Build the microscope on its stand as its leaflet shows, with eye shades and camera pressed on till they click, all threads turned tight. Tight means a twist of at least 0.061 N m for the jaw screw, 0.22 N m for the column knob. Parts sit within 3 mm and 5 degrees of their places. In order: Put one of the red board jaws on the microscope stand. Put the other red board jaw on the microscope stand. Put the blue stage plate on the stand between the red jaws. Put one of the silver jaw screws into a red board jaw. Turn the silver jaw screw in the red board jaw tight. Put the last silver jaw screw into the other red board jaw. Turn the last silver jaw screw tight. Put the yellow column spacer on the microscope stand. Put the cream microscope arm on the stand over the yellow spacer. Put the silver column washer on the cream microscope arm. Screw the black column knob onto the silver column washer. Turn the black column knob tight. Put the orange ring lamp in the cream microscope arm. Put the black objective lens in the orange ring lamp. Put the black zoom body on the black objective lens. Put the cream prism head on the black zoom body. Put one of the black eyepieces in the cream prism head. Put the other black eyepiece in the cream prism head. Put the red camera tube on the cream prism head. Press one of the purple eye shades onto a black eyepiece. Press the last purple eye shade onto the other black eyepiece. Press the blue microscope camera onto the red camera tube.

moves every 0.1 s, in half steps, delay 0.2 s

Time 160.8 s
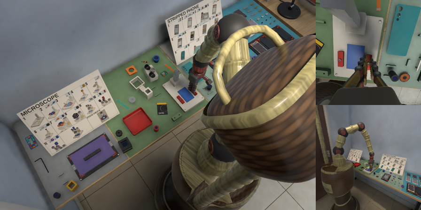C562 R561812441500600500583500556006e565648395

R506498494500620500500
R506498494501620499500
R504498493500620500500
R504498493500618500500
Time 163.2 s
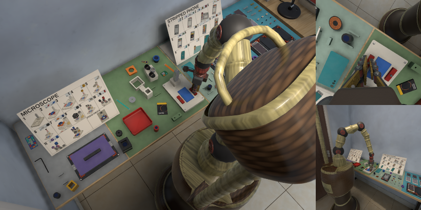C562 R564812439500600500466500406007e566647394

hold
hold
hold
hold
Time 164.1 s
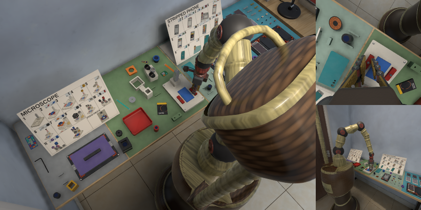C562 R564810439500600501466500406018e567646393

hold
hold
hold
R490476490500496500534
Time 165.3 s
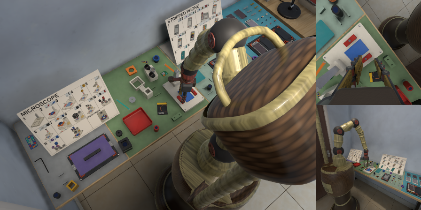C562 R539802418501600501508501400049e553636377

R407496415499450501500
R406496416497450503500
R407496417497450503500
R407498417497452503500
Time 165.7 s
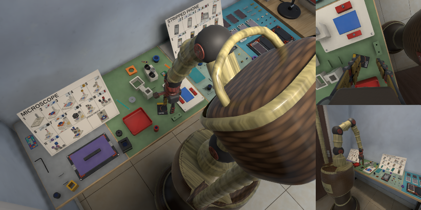C562 R520801401501600501542501409052e542635367

R407498417499452501500
R407496417499450501500
R407496417497450503500
R407496417497450503500
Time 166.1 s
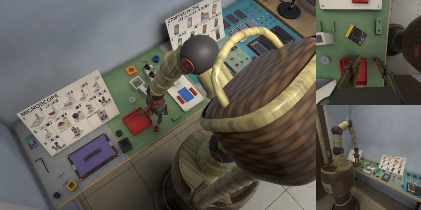C562 R501801385501600502571500429052e531635357

R408498419497452503500
R407496420497452503500
R407496420497450503500
R406496419499450501500
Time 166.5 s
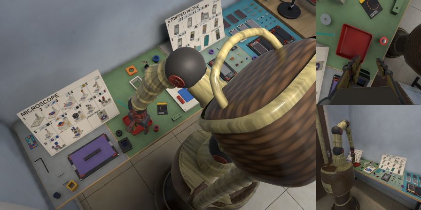C562 R484801370501600501589500454052e524635350

R407496417497450500500
R406496419496450501500
R407496420497452503500
R407496420497452503500
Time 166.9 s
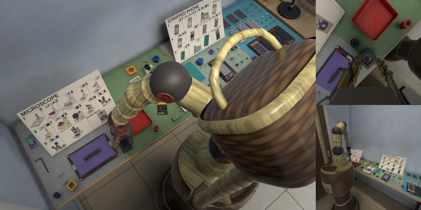C562 R462800351501600501600499492052e512639338

R407494420499450501500
R406494419499450501500
R406496419499450501500
R406496419496452501500
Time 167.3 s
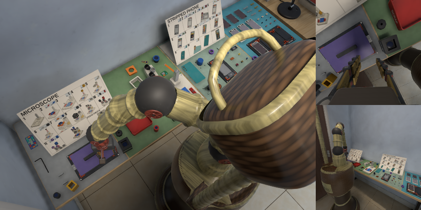C562 R445800337501600501597499522052e505642331

R407496420496452501500
R407494420497450503500
R408496419499450501500
R410498420499452501500
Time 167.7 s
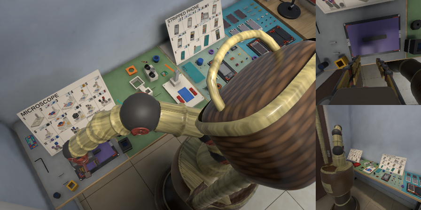C562 R423800318501600500582499558052e493651321

R417504427499456501500
R443518449497470503500
R472528474497484503500
R493522493
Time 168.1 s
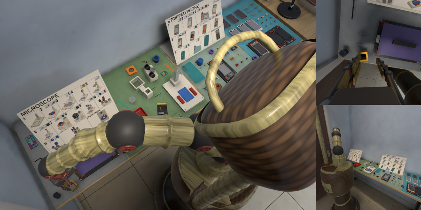C562 R408801304501600501562499578052e486658314

R500504500500498503500
hold
hold
hold
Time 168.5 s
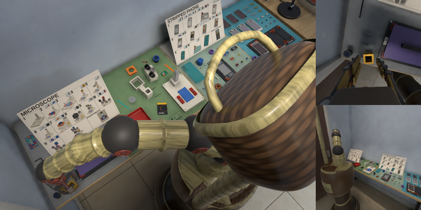C562 R405804302500600500558500581052e483663312

hold
hold
R506496503
R506496503
hold
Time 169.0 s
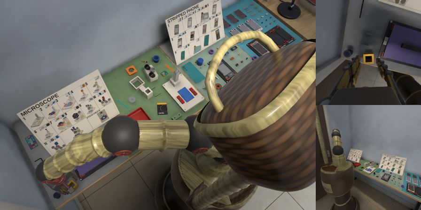C562 R405805302500600500559500581052e483663312

hold
R500516500
R500534500
R501542499
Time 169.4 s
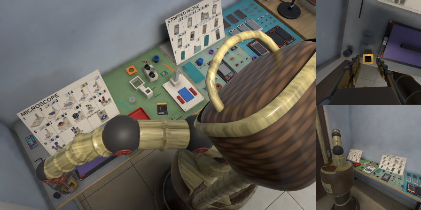C562 R406805303500600500559500581052e483663312

R501534499501500501500
R503518500
hold
hold
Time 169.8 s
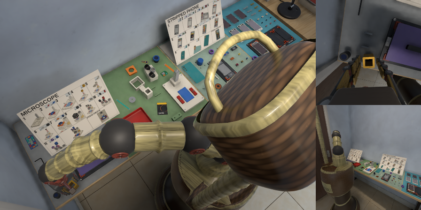C562 R405813302500600501559499581052e480669312

hold
R503496500500500500460
R503498500500500500460
R503496500500500500460
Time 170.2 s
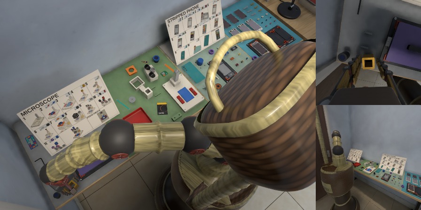C562 R405813303500600501559500581052e480668312

hold
R503494500499500501460
R503496500499500501460
R503496500500500500462
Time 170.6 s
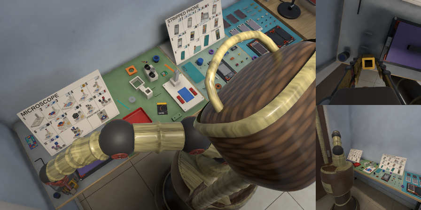C562 R405813303500600500559500581038e480668312

hold
hold
hold
hold
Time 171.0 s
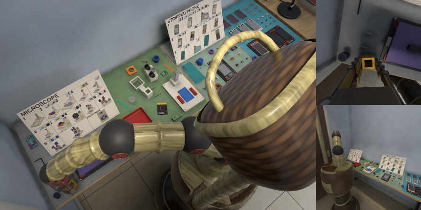C562 R405813303500600501559500581037e480668312

hold
R503472500
R506448503
R519426520
R541426543500502500500
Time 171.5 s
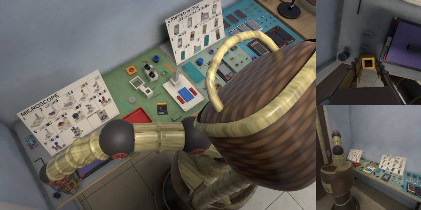C562 R405811303500600500559500581037e482665312

R561438566499504499500
R572458584499506499500
R577474589500506497500
R579478591501506499500
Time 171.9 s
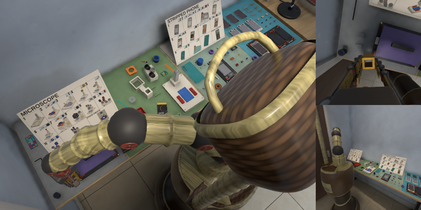C562 R414798312499600500560501580037e491652319

R580478589501506499500
R581478591501504499500
R581478591501504499500
R580478592501506499500
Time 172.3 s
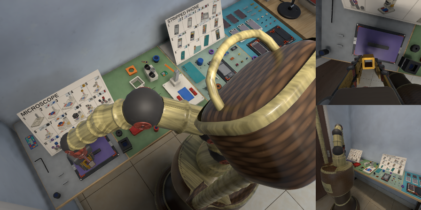C562 R428794329499600499563501578037e499646327

R580480592501506499500
R580478592501506499500
R581480591
R581478591501504499500
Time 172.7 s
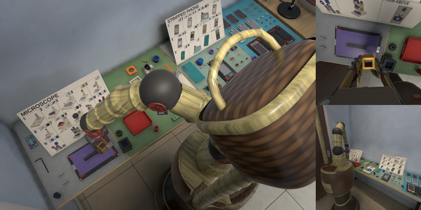C562 R444790348499600499566501575037e510638336

R580478592501506499500
R579478594501506499500
R580478592503506497500
R580480592503506497500
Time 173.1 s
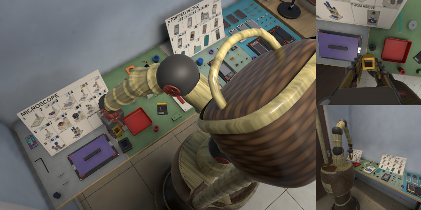C562 R460786366499600499568501573037e520633344

R579478591503506500500
R580478592501504499500
R579478594501504499500
R579478594501506499500
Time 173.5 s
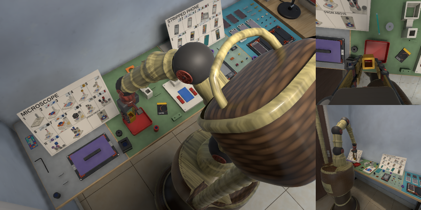C562 R478782387499600499572501570037e533629352

R580478592501506499500
R580478592503506497500
R581478594503506497500
R580478595
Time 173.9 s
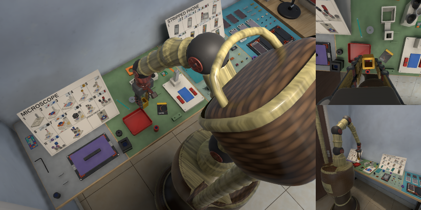C562 R492779404499600499574501568037e539628357

R580478595501504499500
R579478594501506499500
R579478594501506499500
R580478592501506499500
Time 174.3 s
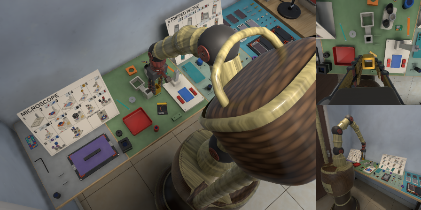C562 R510775425499600499576501565037e548628365

R580478592
R579480591503504497500
R569494581503506497500
R555512566
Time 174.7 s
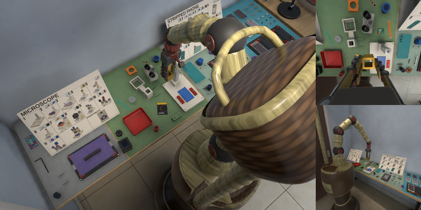C562 R524771442499600499578501562037e553629371

R532530539
R511534514
R500522500
R499504496
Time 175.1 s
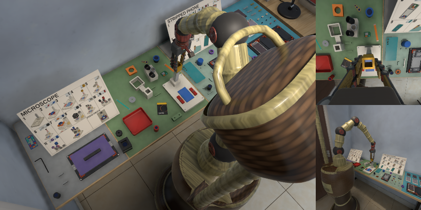C562 R536775456500600499580500560037e556634381

hold
hold
R500498500
hold
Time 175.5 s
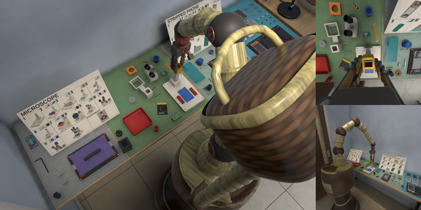C562 R536777455501600500580499560037e556634381

R497498497
hold
R499496496
hold
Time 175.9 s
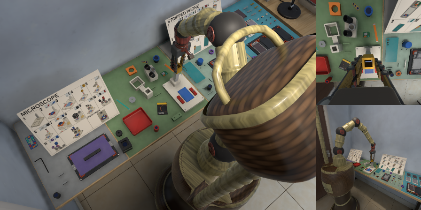C562 R535777456500600500580500560037e556635382

hold
R499500499
R499504499
R500504497
R501502499
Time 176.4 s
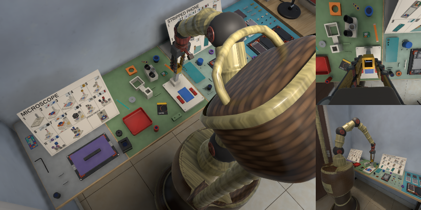C562 R535778456500600500580500560037e555635382

R501502499
R500504497
hold
hold
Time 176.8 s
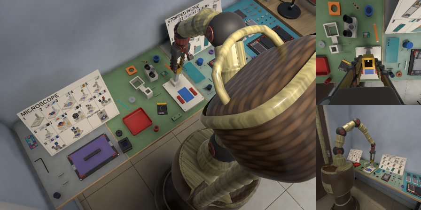C562 R535779456500600500580500560037e555636383

hold
R500518497501502501500
R500536497
R500546497
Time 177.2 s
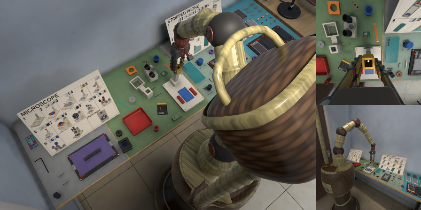C562 R535780456501600500580499560037e555636383

R500546497
R499546499
R499546499
R500544500
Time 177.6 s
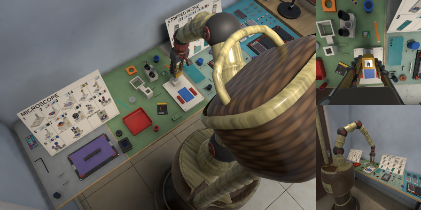C562 R535791456500600501581500559037e554642389

R500540500
R500530500
R499518499
R499506499
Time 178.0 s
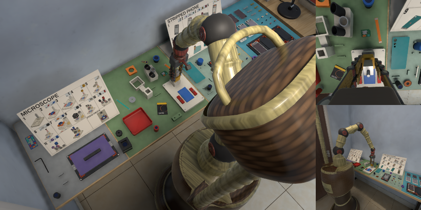C562 R535800456500600500581500559037e552647394

hold
hold
R499500499501500499510
hold
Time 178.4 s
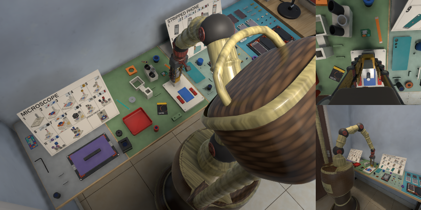C562 R535801456500600500581500559037e552648394

hold
hold
R500498497500500500500
R502494496
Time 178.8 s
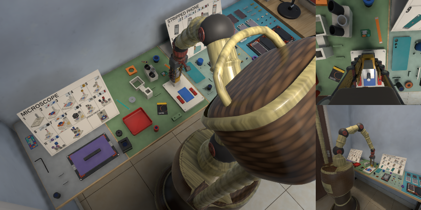C562 R535802456501600501580499559043e552648395

hold
hold
hold
hold
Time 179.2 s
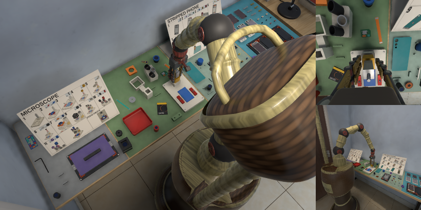C562 R535802456500600501580499559047e552648394

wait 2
R502496496
R502494496
R502494496
hold
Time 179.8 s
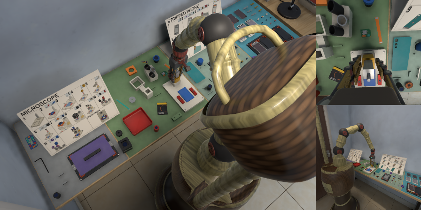C562 R535801456500600501580499559047e552647394

hold
hold
R500474497500500500509
R499448496
R500416497
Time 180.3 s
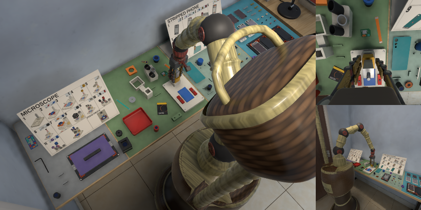C562 R535801456500600501580499559047e552647394

R500400494
R499386496
R493390493
R468416481500498500500
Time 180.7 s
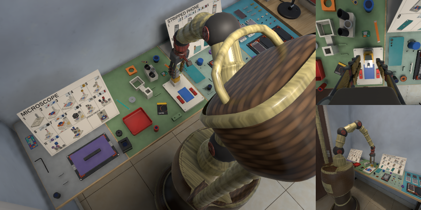C562 R535784455500600501580499559056e555636383

R438454468500496500500
R420506457497494500500
R417544457497494500500
R417566457499494501500
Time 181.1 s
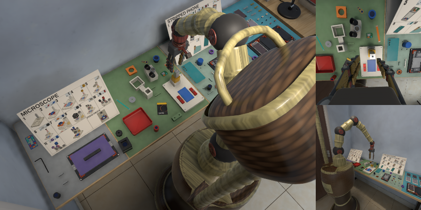C562 R527770451500600502579499561056e552631376

R419568456500494500500
R420566454500494503500
R422566456500494503500
R426566457500494503500
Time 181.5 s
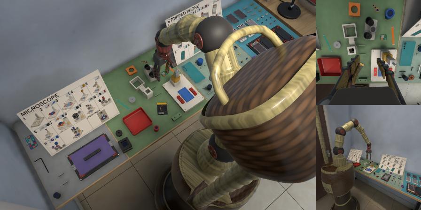C562 R510783443501600501577499564056e542637379

R434564463
R458556476500496503500
R485544490
R501524499
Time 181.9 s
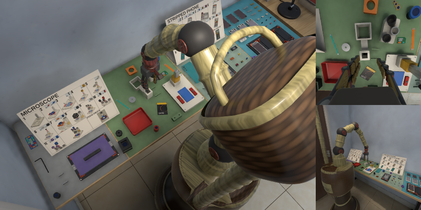C562 R495797435501600500575499567056e531645382

hold
R503498500
hold
hold
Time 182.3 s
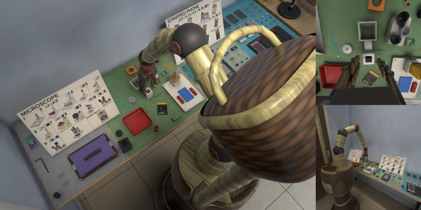C562 R495802434500600500574500567056e530647383

hold
R501498499
R503498500
hold
Re487502512
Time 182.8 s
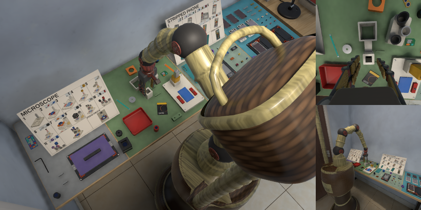C562 R494802434499600500574500567056e530647383

hold
hold
R501518499
R501536499500502500500
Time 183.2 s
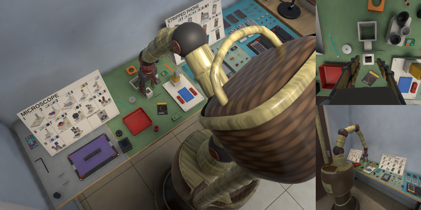C562 R495802435500600500574500567056e530647384

R503546497
R500538500
R501522499
hold
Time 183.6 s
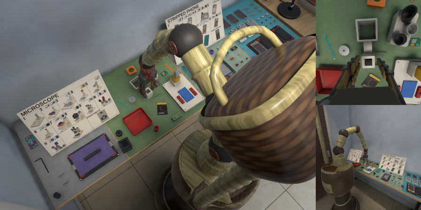C562 R495810435500600500575500567056e528651387

hold
hold
hold
R500498500500500500460
